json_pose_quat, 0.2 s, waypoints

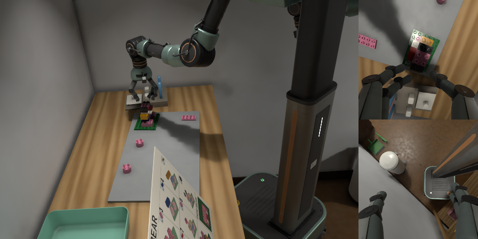R 45 -257 204, -34 -5 -94, -7 100 -3, 126, tips 0 -75 146, 12 74 147, -12 74 147. L 455 380 125, 0 0 -100, 50 86 0, 42, tips 0 32 145, 12 -34 147, -12 -20 146. Base. Camera -647 1112 839, 65 -54 -54, -67 -74 -7
{"right": {"position": [0.045, -0.257, 0.204], "rotation": [0.174, 0.032, -0.984, 0.022], "gripper": 0.126, "thumb": [0.000, -0.075, 0.146], "index": [0.012, 0.074, 0.147], "middle": [-0.012, 0.074, 0.147]}, "left": {"position": [0.455, 0.380, 0.125], "rotation": [0.001, -0.262, -0.965, 0.001], "gripper": 0.042, "thumb": [0.000, 0.032, 0.145], "index": [0.012, -0.034, 0.147], "middle": [-0.012, -0.020, 0.146]}, "base": [0.000, 0.000, 0.000]}

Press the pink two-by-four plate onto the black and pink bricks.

{"right": {"position": [0.044, -0.257, 0.204], "rotation": [0.172, 0.032, -0.984, 0.024]}, "left": {"position": [0.455, 0.380, 0.129], "rotation": [0.001, -0.264, -0.964, 0.002], "gripper": 0.046, "thumb": [0.000, 0.033, 0.145], "index": [0.012, -0.031, 0.147], "middle": [-0.012, -0.031, 0.147]}}
